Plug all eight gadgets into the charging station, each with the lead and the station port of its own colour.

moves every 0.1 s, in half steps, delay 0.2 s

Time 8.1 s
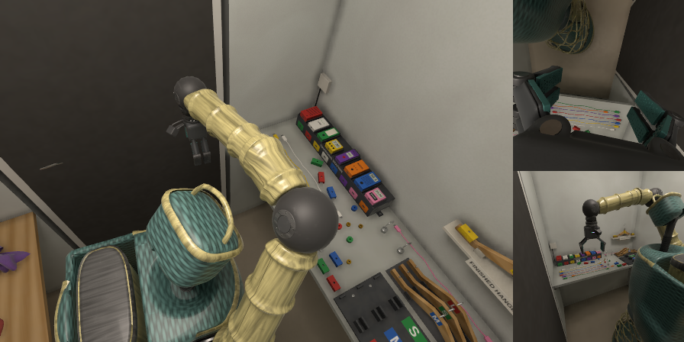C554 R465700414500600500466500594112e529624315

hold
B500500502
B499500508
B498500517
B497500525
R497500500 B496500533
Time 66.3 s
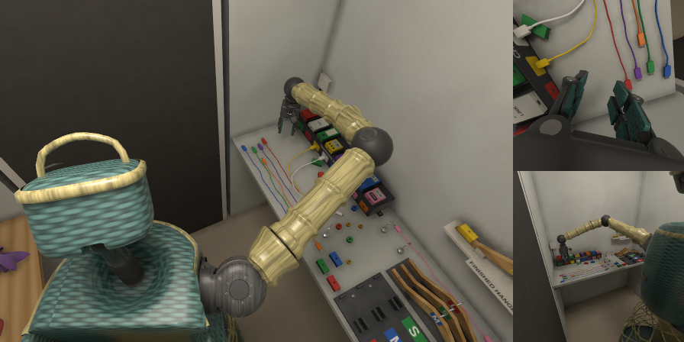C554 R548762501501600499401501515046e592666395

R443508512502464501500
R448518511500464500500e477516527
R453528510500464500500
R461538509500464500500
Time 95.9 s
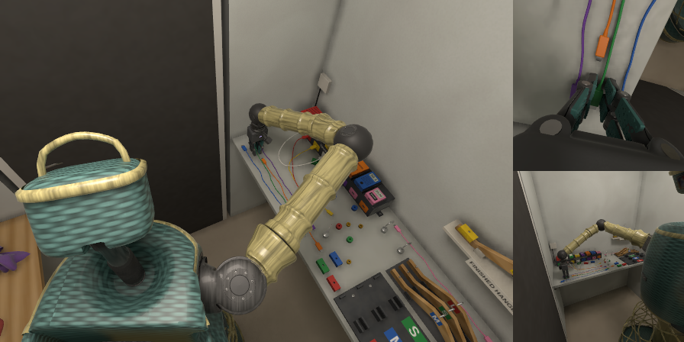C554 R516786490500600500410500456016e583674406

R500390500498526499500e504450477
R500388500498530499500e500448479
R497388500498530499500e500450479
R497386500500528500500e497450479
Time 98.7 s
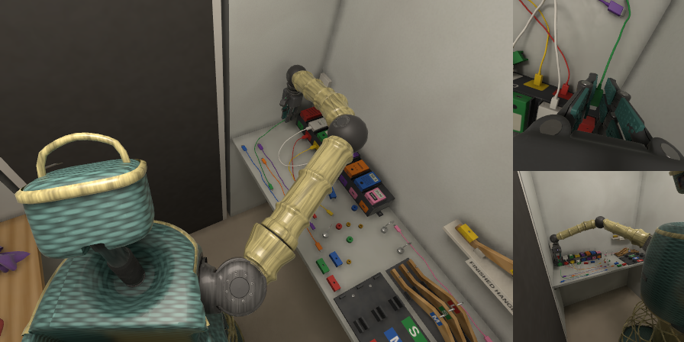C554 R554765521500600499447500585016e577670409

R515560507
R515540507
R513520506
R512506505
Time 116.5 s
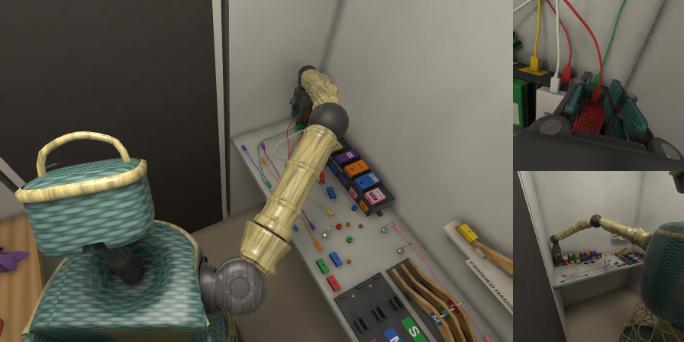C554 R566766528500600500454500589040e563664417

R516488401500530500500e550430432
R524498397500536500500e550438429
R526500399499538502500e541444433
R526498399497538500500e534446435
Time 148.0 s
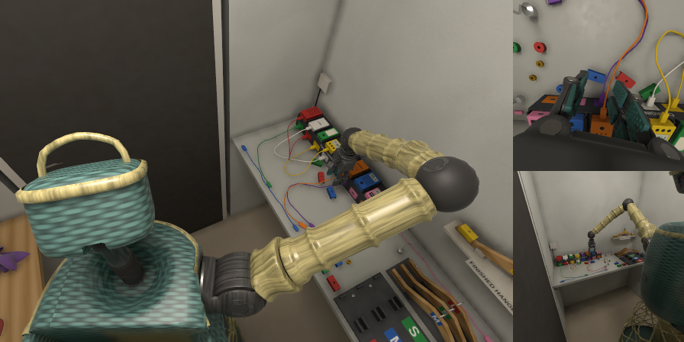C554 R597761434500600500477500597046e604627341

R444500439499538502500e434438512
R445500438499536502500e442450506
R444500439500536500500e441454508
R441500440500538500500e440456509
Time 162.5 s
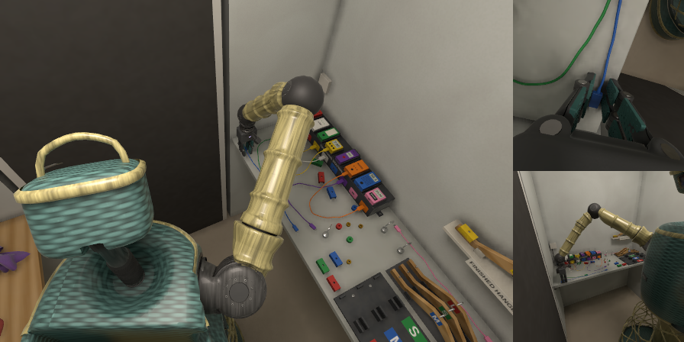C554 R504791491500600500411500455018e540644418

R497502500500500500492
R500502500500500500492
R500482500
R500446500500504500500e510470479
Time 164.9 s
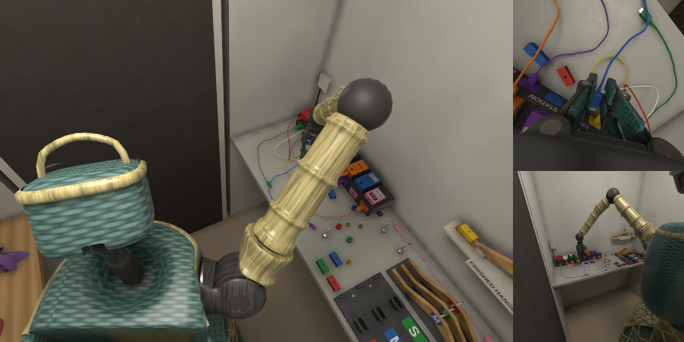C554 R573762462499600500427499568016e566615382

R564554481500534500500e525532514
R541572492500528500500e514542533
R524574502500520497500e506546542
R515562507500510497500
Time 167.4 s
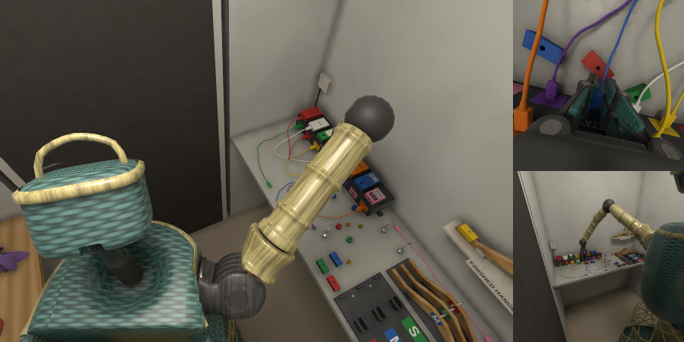C554 R598784462499600499453501589016e577634390

R518500510
R500500500
R490500494
R488498492
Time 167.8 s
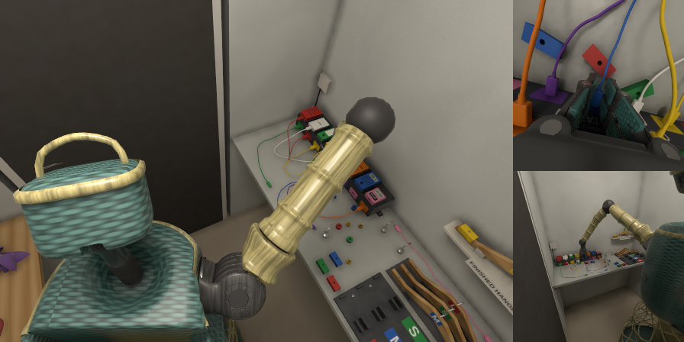C554 R600785463499600499454501589016e578635390

R488498492
R487498494
hold
R488498495499500502517
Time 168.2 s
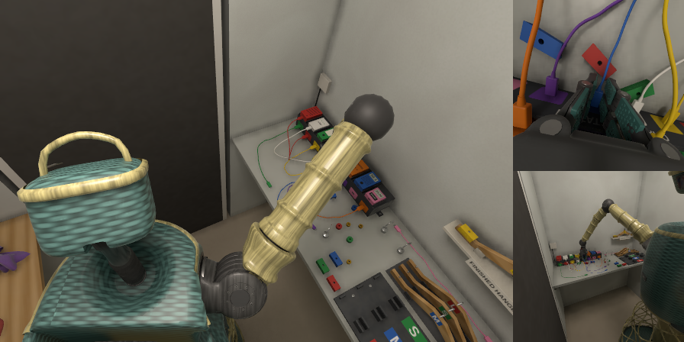C554 R600785463501600500453500588016e576633390

R490498497
R497492500
R503474503
R504456498500502503513
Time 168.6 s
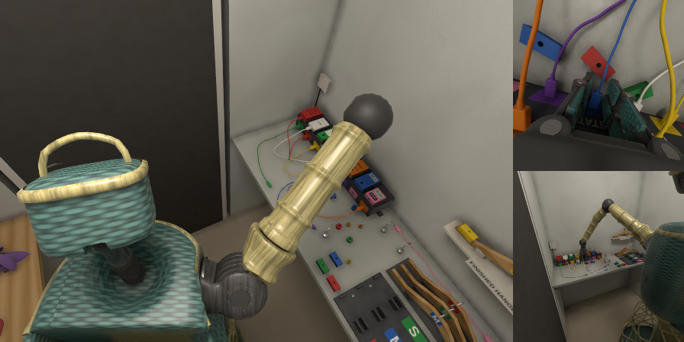C554 R599785462501600500453500588033e575633391

R492436494499512502500e491458471
R481422492500522500500
R465428489500530500500
R454442490500536500500
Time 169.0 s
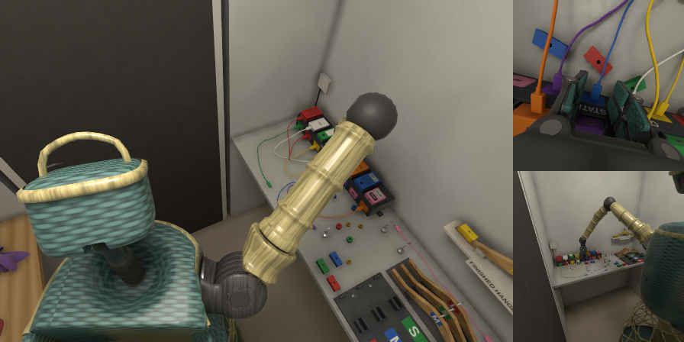C554 R599777462500600500457500590046e575628386

R445460487498538499500
R438474487498538499500
R434486486499536502500
R431492486499536502500
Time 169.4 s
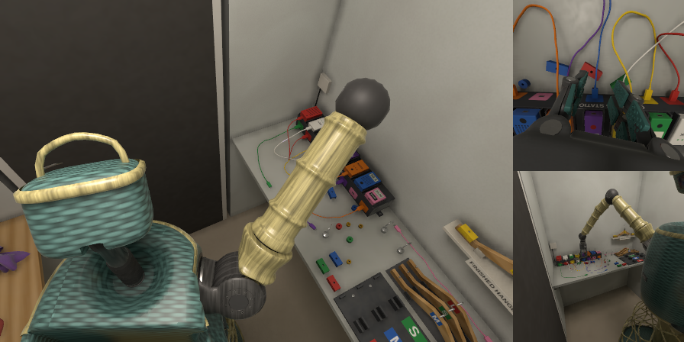C554 R590764460500600500481500598046e564616384

R431496486500538500500e439476514
R429498487500538500500
R429500487500538500500
R429500485499536502500
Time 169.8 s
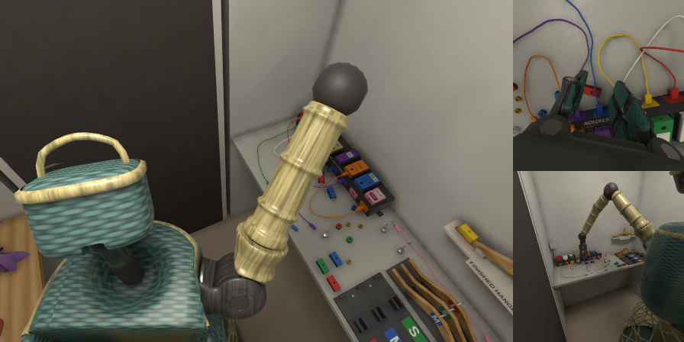C554 R576762457500600500509500600046e550609387

R429498485499536502500
R431498486500536500500
R431500486500538500500
R429500487500538500500
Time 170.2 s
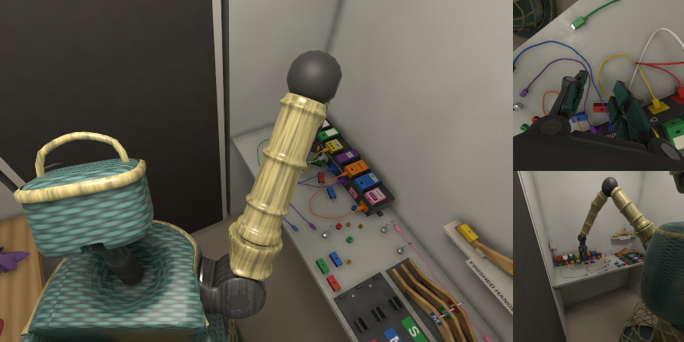C554 R561762454500600500536500593046e535605390

R429500487500538500500e439490504
R431504486499536502500e442494503
R434512486499536502500
R436522485500538500500
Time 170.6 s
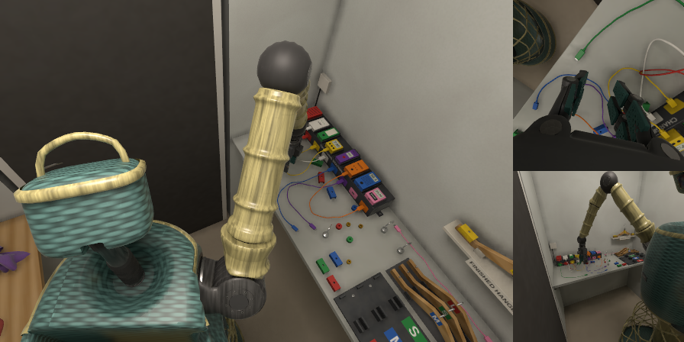C554 R546762451501600500561499579046e519603391

R444536489500538500500
R457550492499536502500
R474564496500530503500
R488566498502522501500
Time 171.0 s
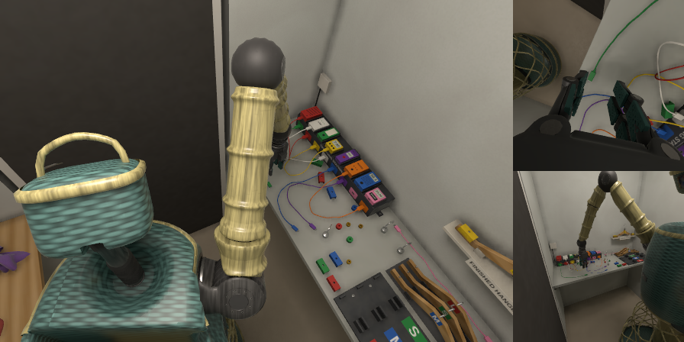C554 R532766448501600500580500559046e506604395

R494550498500512500500
R496526499
R498508499
hold
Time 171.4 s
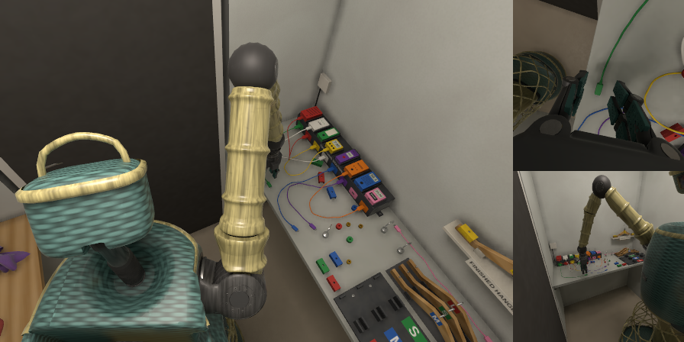C554 R529779447500600499590500544046e504612403

hold
hold
R506514500501498498474
R514530499501496498500
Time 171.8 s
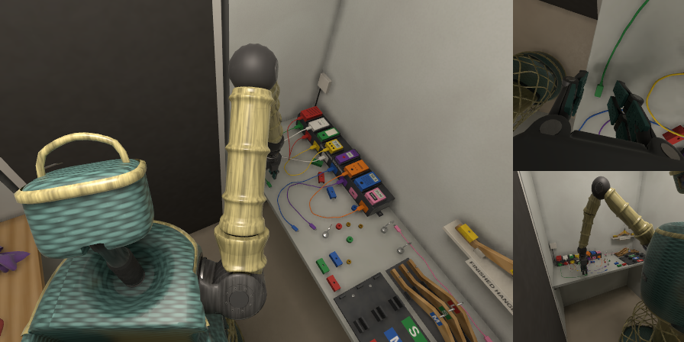C554 R529781447500600499590500545046e505613404

R513540500
R504540501
R498530499
R498520499
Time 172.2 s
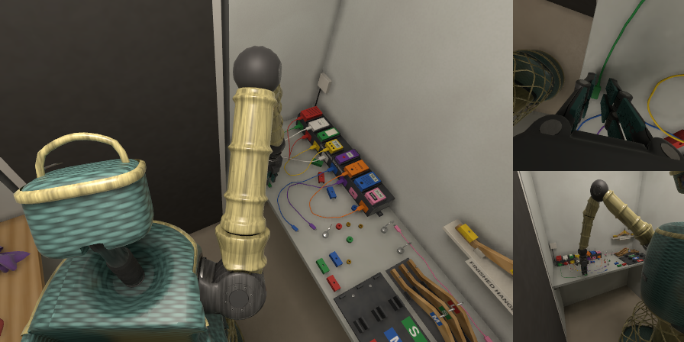C554 R531786447501600500589500546020e508617407

R498510499
hold
R500504500
R500504500500500500500
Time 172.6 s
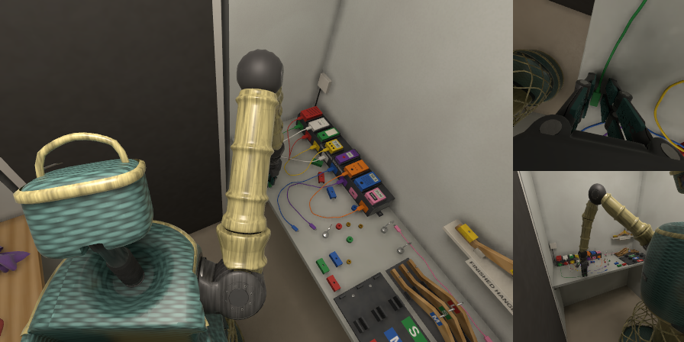C554 R531791447500600500589500546020e509620410

R500504500500500500490
R500504500500500500490
R500504500500500500484
hold
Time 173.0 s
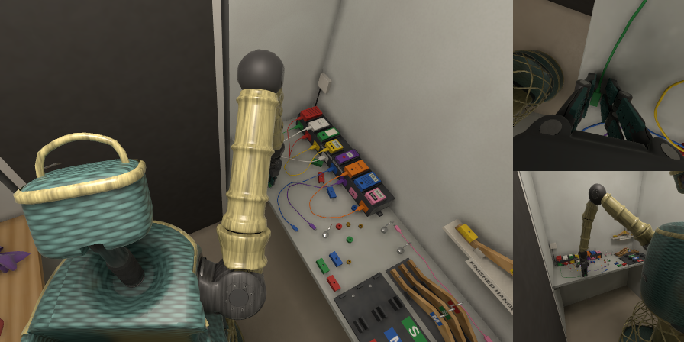C554 R531791447500600500589500546016e509620410

hold
hold
R498498499
R498466499500494500500e502474479
R500432500500486500500e497448458
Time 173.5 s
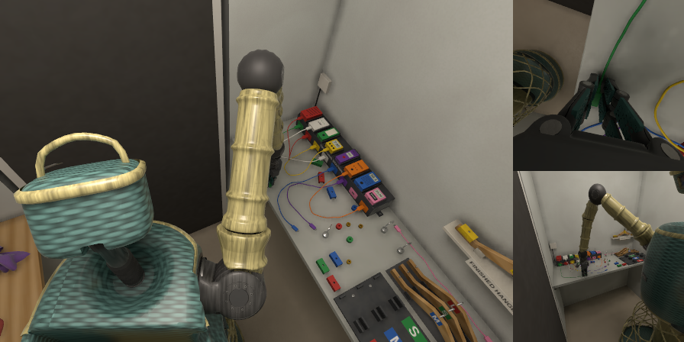C554 R531791447500600500589500546013e509621410

R501420498500476500500e495444451
R502426501500466500500e498450453
R509434511500462500500
R517440517500462500500
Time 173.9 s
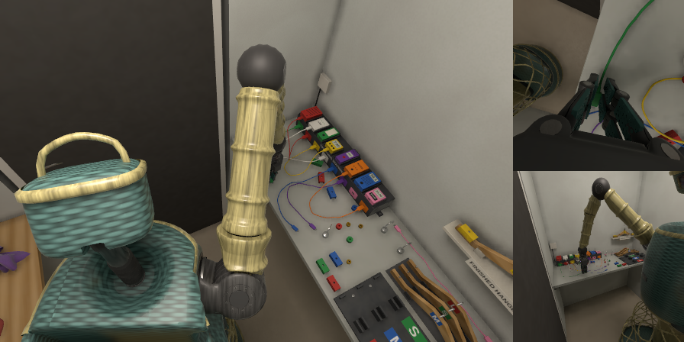C554 R531779447500600500583500555013e509612402

R525446526500460500500
R534456534500460500500
R540472542500462500500
R545484546500462500500
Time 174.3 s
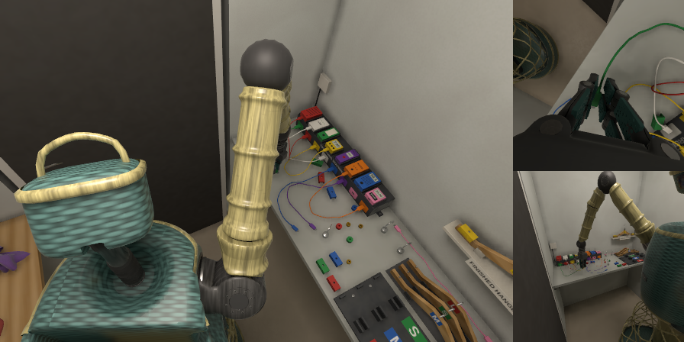C554 R534766451500600501564499577013e512604394

R546494547498462499500
R546496547500460500500
R546500547501460498500
R546500547501462498500e560526506
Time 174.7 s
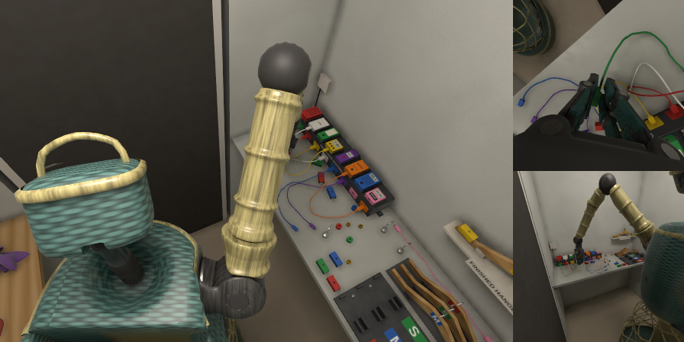C554 R544762460500600500539500592013e522606394

R546500547500462500500e562528508
R548498549500462500500
R546500547502462501500
R545502546503460500500
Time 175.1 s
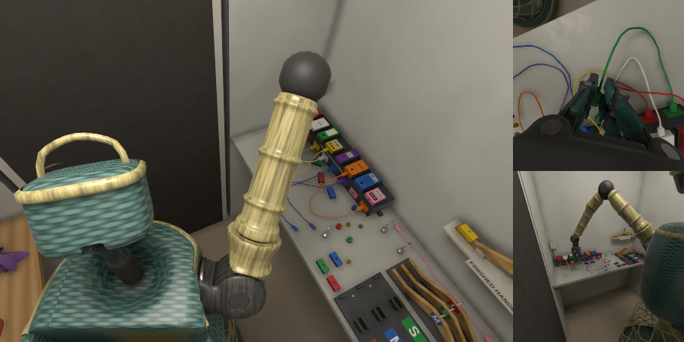C554 R554762471500600499511501599013e535612396

R548502546501462498500
R548502546501462498500
R546508544500462500500
R546514544500462500500
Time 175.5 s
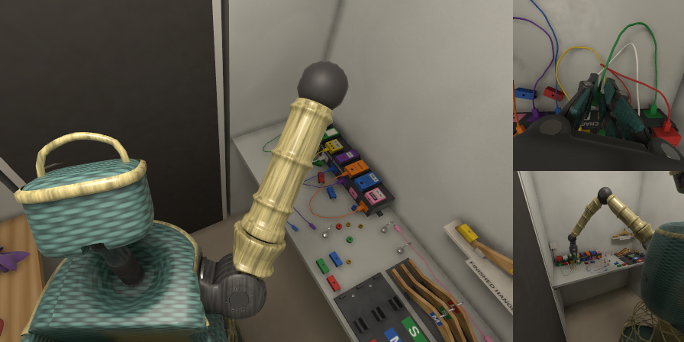C554 R564762481500600500482500598013e546619398

R541526535503470500500
R535534524503482500500
R524528515e525534511
R518514510
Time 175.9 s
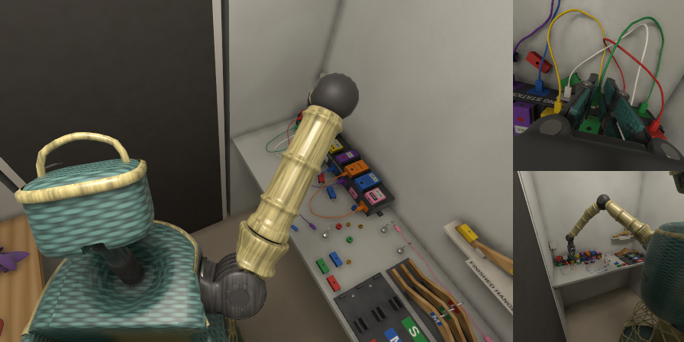C554 R574766490500600500457500590013e556628401

R512504508
R507498504
R503498503
hold
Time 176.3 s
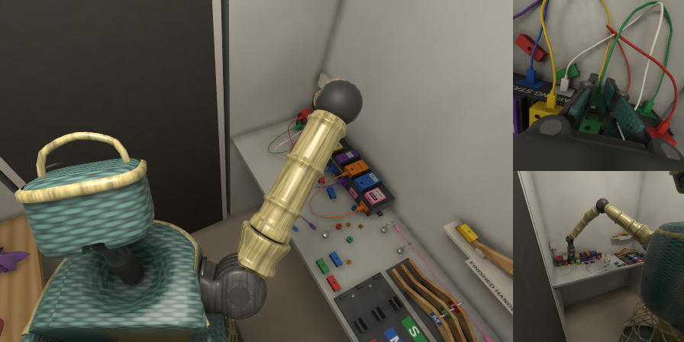C554 R579770493500600500454500589013e560634403

R498500499
hold
R500498500
R506500505
R513502509
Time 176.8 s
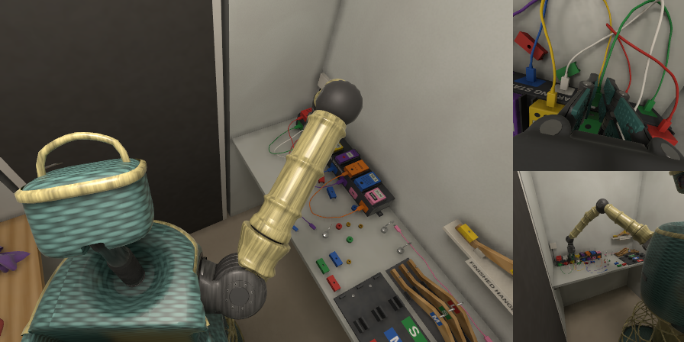C554 R579770493500600500454500589013e560634403

R515502510
R512500508
R509498505
R507498504
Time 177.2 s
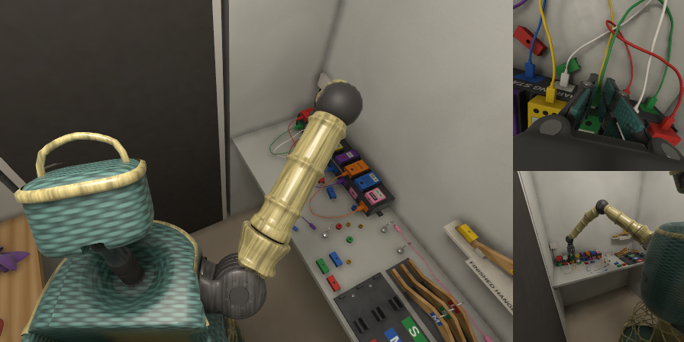C554 R582770495500600500454500589013e561636404

R509500505
R512498508
R512498508
R513498506
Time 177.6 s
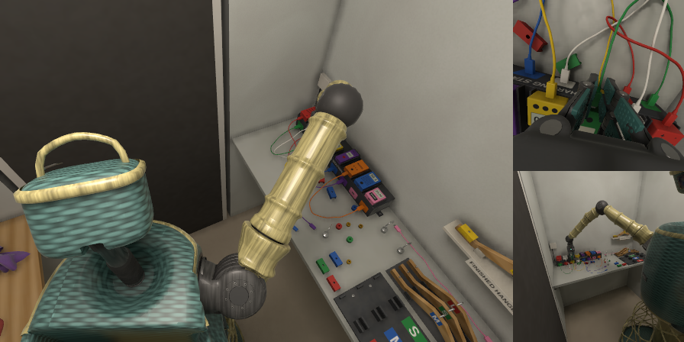C554 R583770496500600500454500589013e562637404

R510500506
hold
R503500503
R496500499
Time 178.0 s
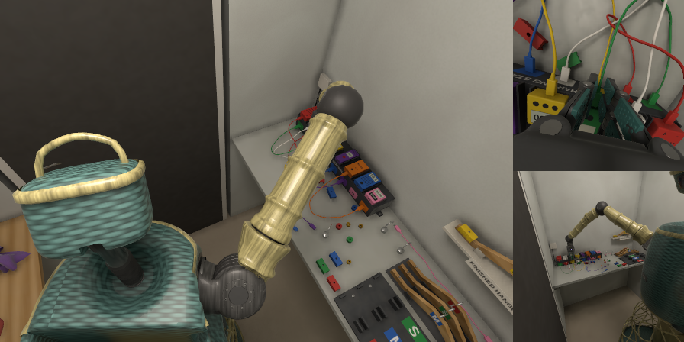C554 R584770496499600499454500589013e563639404

hold
hold
R497498497
R496498499
